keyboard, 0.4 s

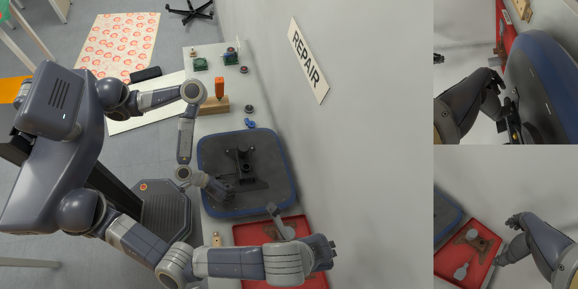R 215 678 62, 0 100 1, 97 0 24, 88, tips 15 -5 124, 20 98 126, 4 98 125, -13 99 122, -28 99 105. L 43 953 314, 71 60 37, -47 2 88, 11, tips 17 -28 107, 18 -65 107, 7 -43 74, -10 -41 66, -21 -39 60. Base. Camera 1039, -2 87 49, 100 2 0

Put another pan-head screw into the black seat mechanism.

L> a1 f16 s1
